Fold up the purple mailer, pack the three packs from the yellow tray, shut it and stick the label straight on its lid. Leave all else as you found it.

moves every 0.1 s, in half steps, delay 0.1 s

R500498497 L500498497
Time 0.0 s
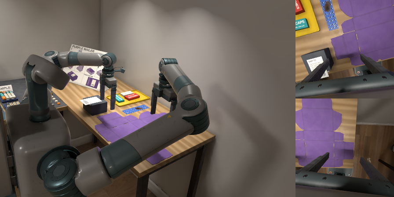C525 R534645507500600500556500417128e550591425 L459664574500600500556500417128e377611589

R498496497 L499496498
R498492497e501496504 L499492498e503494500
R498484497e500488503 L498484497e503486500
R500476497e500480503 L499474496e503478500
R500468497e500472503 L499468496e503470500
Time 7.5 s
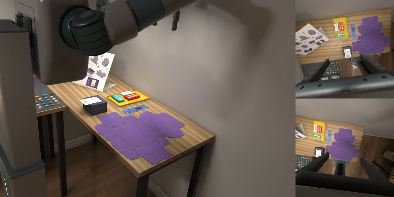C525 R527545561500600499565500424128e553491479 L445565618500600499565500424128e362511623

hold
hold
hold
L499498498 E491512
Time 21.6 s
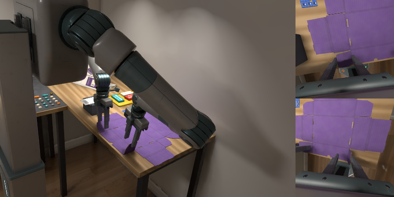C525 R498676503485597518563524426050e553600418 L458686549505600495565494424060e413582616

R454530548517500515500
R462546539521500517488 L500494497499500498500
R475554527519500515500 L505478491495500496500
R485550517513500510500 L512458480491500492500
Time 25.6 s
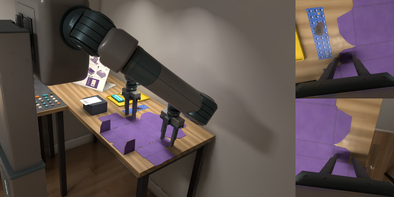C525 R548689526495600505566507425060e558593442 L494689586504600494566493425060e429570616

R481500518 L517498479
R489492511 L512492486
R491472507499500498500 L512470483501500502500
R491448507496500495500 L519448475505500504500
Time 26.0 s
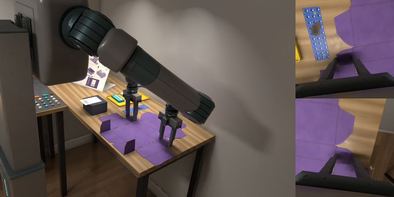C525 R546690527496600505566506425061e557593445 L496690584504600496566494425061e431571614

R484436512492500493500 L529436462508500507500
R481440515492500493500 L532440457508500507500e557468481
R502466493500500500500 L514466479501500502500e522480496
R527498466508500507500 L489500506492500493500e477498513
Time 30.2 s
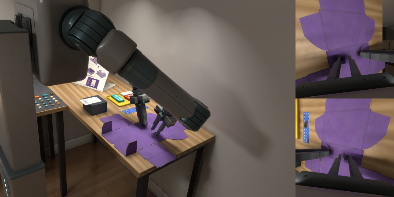C525 R532683544473591531560540431030e554599442 L516683562526592470561460431029e432578611

R549386498491500492522 L507386545508500507522
R582422497485500487500 L510422581515500513500
R612464497479500483500 L513464611519500518500
R630504501475500481500 L518502628522500521500
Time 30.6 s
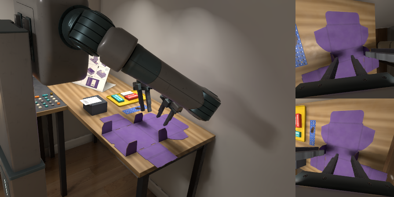C525 R541666544479594526562533429052e560588443 L518666571523594475562467429051e432565616

R632528504476500478500 L522528630524500522500e558494473
R625552507476500478500 L526552622524502522500e572514456
R613570509477500477500 L525572610526502520500
R589594510482500483500 L521594585519500515500
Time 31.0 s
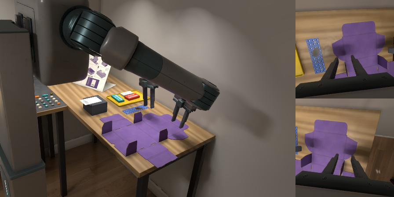C525 R564672546489599512565516426052e561583453 L522672593510599488565484426051e440563613

R565606508489500489500 L517608561
R535590506 L509592534
R511562504 L505562514504500499500
R493528511 L509528493
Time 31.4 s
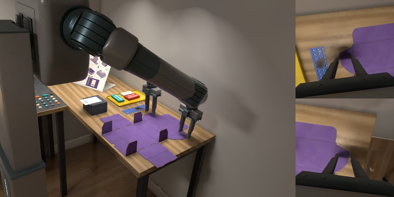C525 R574688547494600505566507425052e554588467 L525688603504600493566492425051e449574602

R481510518 L514508479
R482498516 L513498477
R486492511e495494519 L511490484
R491474507499500498500 L512474483502500503500
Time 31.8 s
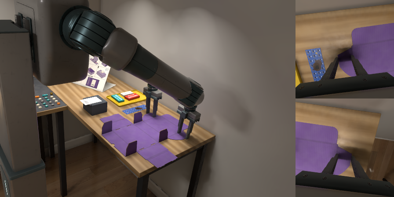C525 R573690549496600504566506425053e551590471 L527690602504600495566494425052e452577599

R491454507496500495500 L517456477505500504500e528470491
R486442511494500492500 L525444463508500507500e541462484
R481446512494500492500 L529444460508500507500e543464477
R501468492499500498500 L511466479501500502500e517484492
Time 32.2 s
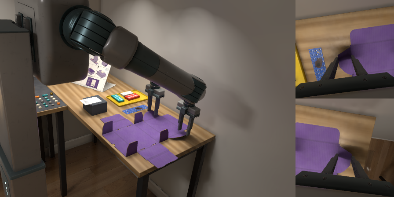C525 R573684550500600501565500424053e553586471 L529684600500600500566500425053e455572599

R523496467505500506500 L489496506494500495500e481504512
R537536456510500510500 L472536526490500490500e467534516
R522558470510500510500 L479560519490500490500e476552496
R499552496 L496554498492500493500
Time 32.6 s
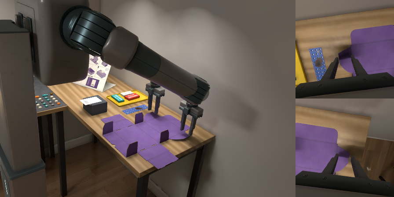C525 R576684546498600503565504425052e556585467 L529684600502600498566497425051e455571600

R485526514504500502500 L511526484
R482492519 L515496481
R482470516 L509478483
R482456516505500504500 L506476488
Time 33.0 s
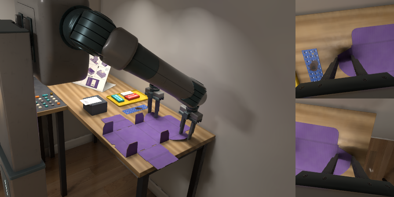C525 R575689547496600505565506424053e553589468 L530689599504600495566494425052e454576597

R476452521512498509500 L504480489
R471452528518498517500 L502488493
R466456531522498518497
R459462539519500518500 L500496497
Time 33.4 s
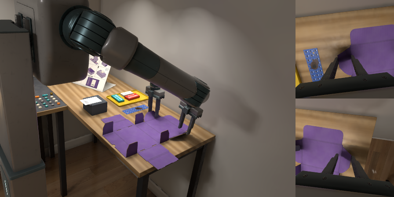C525 R573681550491599511565514425053e556587465 L530687598504600496566494425052e454574598

R454472546514500512500
R454488548510500510500e485506529
R452504550513500510492e482512532
R457524543518500517500
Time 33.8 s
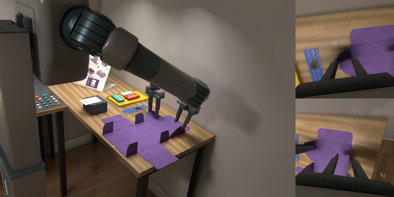C525 R566678557484597519563525427042e556587465 L530687598504600495566494425052e454574598

R467538533522500518488 L501494494499500498500
R477546523519500515500 L504478489496500495500
R482542516513500510500 L512462480490500490500
R489528509 L520454474483500485500
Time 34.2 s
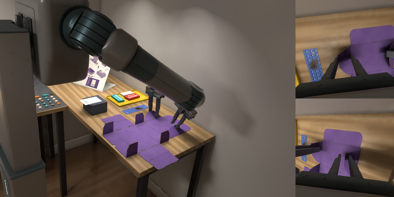C525 R561684563475592529561539430030e552592467 L531685597506600494566492425052e454574599

L525456468478500482497
L532464460481500485500
L536472455487500490500e510500490
L539490449490500490500e524508479
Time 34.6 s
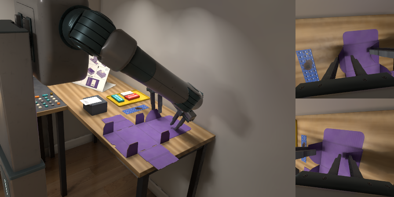C525 R560686564474592531560540431031e549594468 L536678592514598483564478427049e450572602

L542506447489500489493e522524470
L536526455483500485500
L529540462478500482488
L517546477482500483500
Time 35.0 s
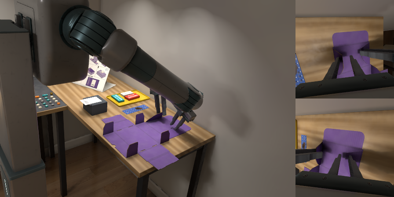C525 R560686564474592531560540431030e549594469 L543680584521595476562468429031e453575599

L511544484489500489500
L504530492
L499516496
hold
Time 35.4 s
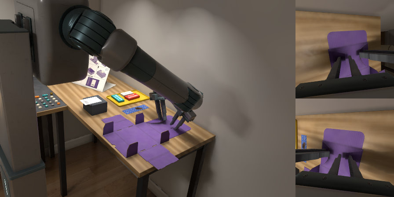C525 R560686564474592531560540431030e549594469 L545686581526591469560460431030e452584594

hold
hold
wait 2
R496450495 L499450496
R497402487 L495402494e485438549
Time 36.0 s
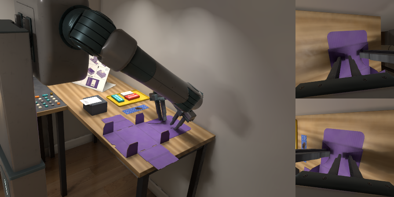C525 R560686564474592531560540431030e549594469 L545687581527591470560460431030e452584594

R497374460 L472374496e460416576
R492388428500500500532 L434388500500500500532e438418583
R485426390495500496500 L394424504505500506500
R484460365488500491500 L367458507511502511500
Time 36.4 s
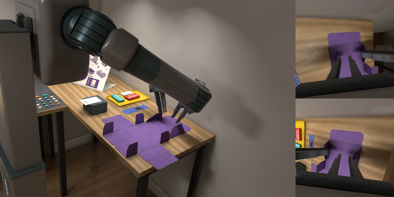C525 R560670559474592531560540431045e558588457 L541670581527592470560460431032e445572606

R482488349483500488500 L348486509515502516500
R481502345481500485500e522476392 L342502511518502517500
R480512344481500485500 L342512509518502517500
R477518346479502486500 L342518506518502517500
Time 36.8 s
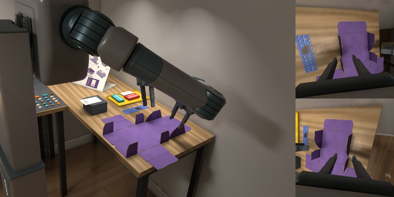C525 R557665536481595524562531428062e563584436 L518665582520595478562470428062e431562617

R472528347479502486500 L344528502516502518500e438486525
R469538352479502486500 L346536498518502517500e443496519
R465548357482500486500 L353548493518502517500e451508512
R461562365483500488500 L361562487515502516500e458526505
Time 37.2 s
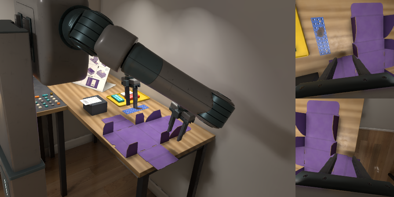C525 R553670510490599513564516425062e564581419 L492670583512599488564483425062e418559622

R463584390 L385584483e462548497
R465600419 L412600482505500506500e476560488
R476586453 L446586486
R485556481 L477558490
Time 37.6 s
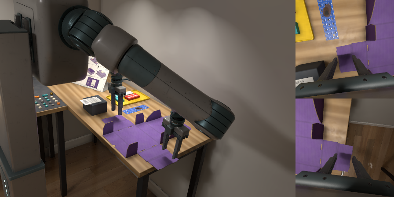C525 R547683490496600506564507424062e560585407 L472683580505600494564493424062e411566623

R486524505 L503526485
R482508519 L514510479
R482498519 L515498481
R487490513499502498500 L509490485
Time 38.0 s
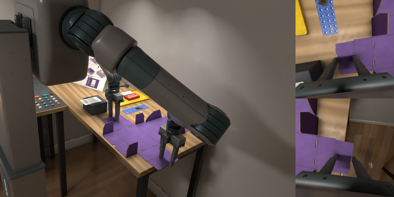C525 R545690489495600506564507424062e558588408 L470690578504600495564493424063e412571621

R486470511496500495500 L509468485504500502500
R482450516492500493500 L512448480506500505500
R475438527490500490500 L521436471512500509500
R468438537489500489500e514496567 L529438462513500510500e573472486
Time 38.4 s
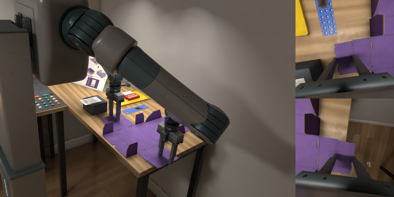C525 R544687490499600502564502423064e559588410 L470687577501600499565498424064e415570620

R463448544489498489500 L536448455513502510500
R463460544491498492500 L535460457509502508500
R485474517500498500500 L514474482500502500500
R511488484508500507500 L487488515491500492500
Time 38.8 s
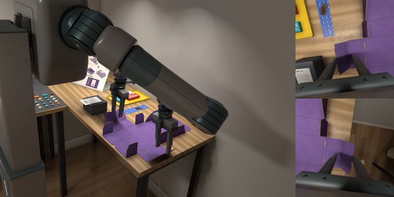C525 R539677495507599493563490423063e561588422 L475677572493599508564511424063e428565617

R533502457515500513500 L463502541485500487500
R535510450517500515500 L456512547483500485500
R526512462513500510500 L467512533489500489500
L482508516
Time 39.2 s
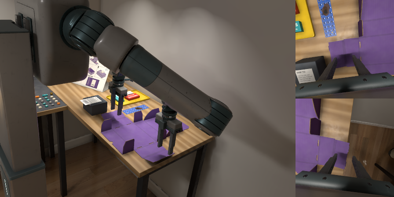C525 R543677491501600498564498423062e561585413 L472677576498600502564503423062e417564621

L496502505498500497500
hold
hold
hold
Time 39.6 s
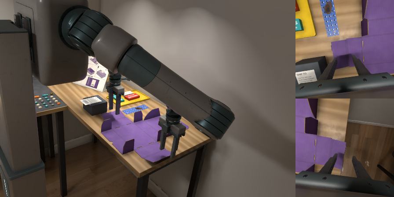C525 R545678489499600501564502423062e561584408 L470678579501600499564498423062e412564623

hold
L496498498
R496498498 L496498498
hold
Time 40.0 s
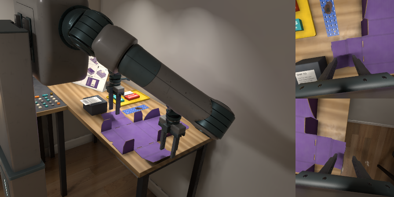C525 R545678488499600501564501423062e561584408 L470678579501600499564498423062e412564623

hold
R497498500
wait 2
R479520512505504504500 L485522529495504496500e478500504
R464544523508506507500 L473546554492508493500e456500509
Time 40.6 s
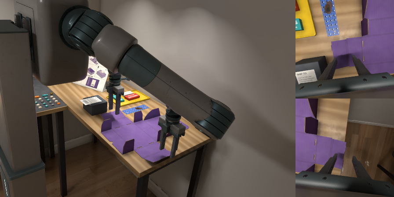C525 R545678489499600501564502423062e561584408 L469678579501600499564498423062e412564623

R464564523508506507500 L472566555492506493500
R475562517 L483566531
R482544516 L505546496
R478520524 L519522475
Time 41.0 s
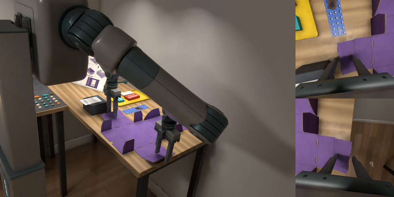C525 R539688492496600505561506421062e558590410 L466689586504600494562493422062e406566623

R480490523 L518504474
R485468519503500500500 L509496485
R483450518505500504500e512480503
R480442523512500509500
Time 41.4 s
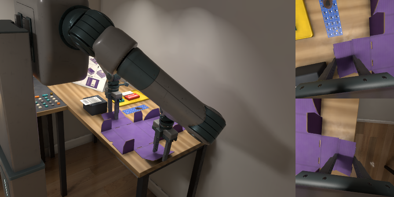C525 R537687495496600505561507421063e557592413 L468690584504600495562494422063e409569622

R476442528518500514500
R473446534523500517488
R467456539519500515500
R468470537512500509483 L501496494
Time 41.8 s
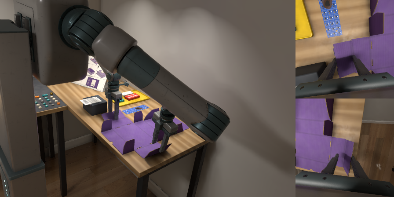C525 R533678500489598515560519422051e559588411 L468690583504600495562494422063e409569622

R489496511494500495500 L502484493
R512518483481500485466 L505468491
R518522474478500482500 L511452484495500496500
R509512483483500485500 L514444479489500493500
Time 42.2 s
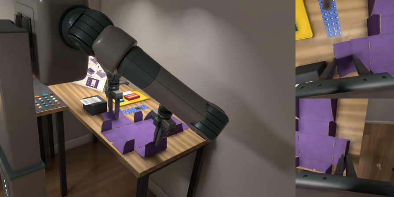C525 R533677501492599511561514422004e559589413 L469687583504600495562494422064e409568622

R499502498 L521444466482502486500e477472513
L525446463478500482487e471476512
R499500498499500498500 L530456457481500485500e488484507
L528470461488500491473
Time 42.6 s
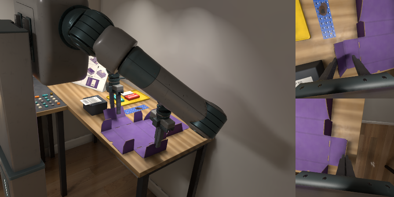C525 R533678500496600506561507421002e559590417 L472678578512598486561481423050e405564624

L509496485505500504500
L487516515519500515466
L480520523523500517500
L487512515518500514500
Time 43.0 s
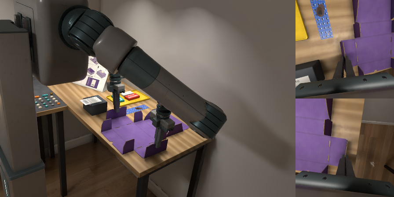C525 R533678500497600505561505421002e559590418 L473677577508599490561487422003e408563624

L497504502
hold
L497500500
hold
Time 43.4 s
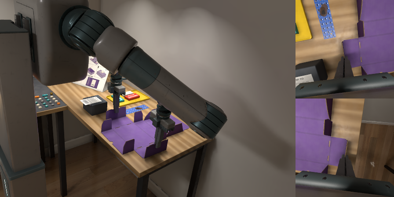C525 R533678500496600505561507421002e559590418 L473678578504600495561493421002e412564623

hold
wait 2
L499502498
hold
hold
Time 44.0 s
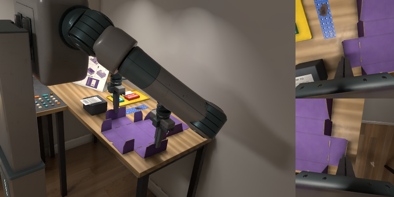C525 R533678500496600505561507421002e559590418 L472678578505600495561493421002e412564623

hold
R505494494 L505494491501500502500
R510486487498498497500 L511486481504498502500
R515472483494498495500 L520470467506498505500
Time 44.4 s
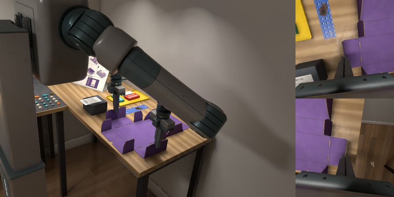C525 R533678500496600505561507421002e559590417 L473679578504600495561493421002e412564623

R515458486488498491500e516476518 L527456456509498508500e571484483
R511444491488498491500e518472527 L535444445510498510500e587478478
R503436500491496492500e519472531 L541436435509498508500e593476473
R491434512494496495500 L551436425506498505500e594478468
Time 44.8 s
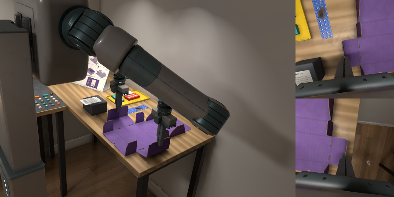C525 R536672498501600500562499422002e561586419 L477672572500600501563501422002e423562620

R482440522 L556440419505498504500e595482462
R473450531499498498500 L557450420501498502500e589486459
R470464533500498500500 L552464427
R475476530 L538478448
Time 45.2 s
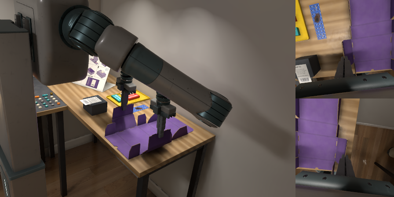C525 R534662500504600496564495423002e564583425 L486662559496600505564506423002e439559614

hold
R494494505504500502500 L502496493495500496500
R502498493506500505528 L491498505492500493528
R508498484512500509500 L485498514490500490500
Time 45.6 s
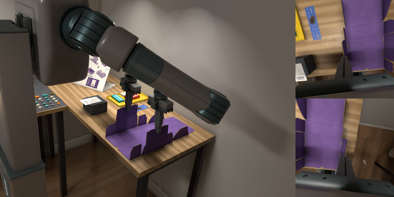C525 R532660504504600496564495423002e564584430 L491660553496600504564506423002e445559611

R509494475513500510500 L479494519489502489500
R490474457 L476478521495516486500
R460460442505500504514 L475460520503534485500
R419474441 L478456514512554483500
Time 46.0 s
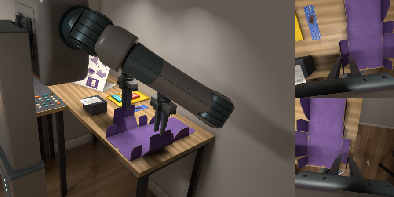C525 R533658500499600502564503423030e564581420 L488659556503600499562498422030e436558616

R395502450503500498500 L483464508517564479540e485462514
R399526464512500483500 L493482501517568479540
R419532477523500467500 L503494490517568479526
R442536487532500457500 L509504485517566479500
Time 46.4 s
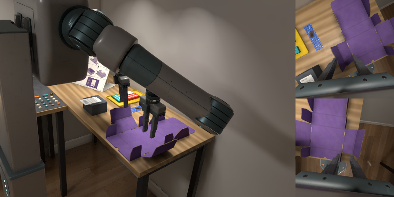C525 R518657491501600505564503423044e561585415 L485653557515599504532499405070e432552619

R457540493537502453500e444582490 L509508483517564479500
R470548498540502451500e441578490 L511512484517564479500e503502498
R480554503540502451500e437576488 L511514484517564479500
R488558504541500448500e431576480 L512516486517566479500e481522505
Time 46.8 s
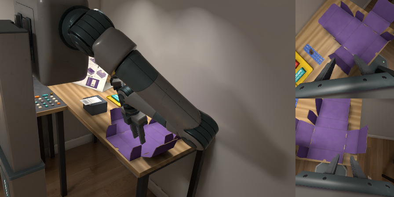C525 R510665489527593524564501423044e552600414 L487654555529596505494507400076e432552619

R495562504541500445500e423574476 L512516486517568477500e468530507
R496554501538500451500e431564480 L511516484517570477500e453542511
R496534501525500468500e453540488 L511516484519572475500e447540510
L509514485517562479500e447540510
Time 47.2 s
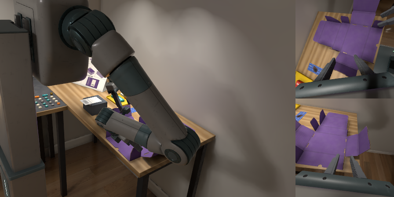C525 R509675490552573543564500423044e540612410 L490657553542591501457520412076e429557620

L507508492512542486500e462526507
R500500500502500499500
L502500499
hold
